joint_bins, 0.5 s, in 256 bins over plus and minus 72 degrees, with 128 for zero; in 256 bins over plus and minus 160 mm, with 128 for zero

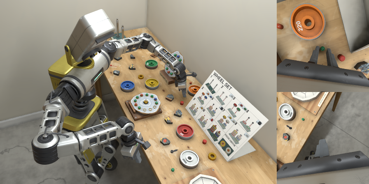R joints 117 61 -118 121 -96 70 59, 435 -250 173, 30 1 -95, 1 -100 0, 0. L joints 70 68 -88 89 -109 60 40, 495 421 28, 28 7 -96, 24 -97 0, 25. Torso joints 463. Base. Camera 638 -797 1088, -27 70 -66, 93 38 2

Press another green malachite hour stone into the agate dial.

128 128 128 128 128 128 128 0 127 126 128 125 128 126 127 0 128 128 128 128
